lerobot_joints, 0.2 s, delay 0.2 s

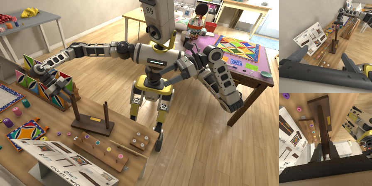R joints 57 80 -52 77 -54 97 90, 397 -418 1028, -1 67 -74, -100 1 2, 25. L joints 79 38 -28 123 -83 85 0, 362 57 1277, 33 -78 -53, -94 -22 -25, 110. Torso joints 439. Base. Camera 888 47 1659, -72 -12 -69, -24 97 8
{"right_j1.pos": 57.2, "right_j2.pos": 79.6, "right_j3.pos": -52.3, "right_j4.pos": 76.5, "right_j5.pos": -54.3, "right_j6.pos": 96.9, "right_j7.pos": 89.7, "right_grip.pos": 22, "left_j1.pos": 78.6, "left_j2.pos": 38.5, "left_j3.pos": -27.7, "left_j4.pos": 123.5, "left_j5.pos": -82.8, "left_j6.pos": 84.8, "left_j7.pos": -0.4, "left_grip.pos": 100, "t1.pos": 438.8, "forward.pos": 0.0, "left.pos": 0.0, "turn_left.pos": 0.0}

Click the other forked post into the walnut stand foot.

{"right_j1.pos": 55.3, "right_j2.pos": 81.1, "right_j3.pos": -52.2, "right_j4.pos": 74.2, "right_j5.pos": -51.2, "right_j6.pos": 97.2, "right_j7.pos": 84.6, "right_grip.pos": 13, "left_j1.pos": 78.6, "left_j2.pos": 38.5, "left_j3.pos": -27.8, "left_j4.pos": 123.5, "left_j5.pos": -82.9, "left_j6.pos": 84.9, "left_j7.pos": -0.3, "left_grip.pos": 100, "t1.pos": 438.9, "forward.pos": 0.0, "left.pos": 0.0, "turn_left.pos": 0.0}
